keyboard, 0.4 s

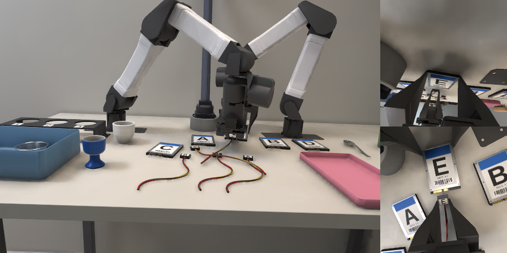R 138 201 775, 7 94 33, 97 2 -25, 23. L 176 210 893, -12 86 -49, 97 0 -25, 69. Camera 224, 1 23 97, 100 -4 0

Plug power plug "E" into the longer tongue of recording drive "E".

R> a5 f3 w4 q1 l1 x10 L> x5
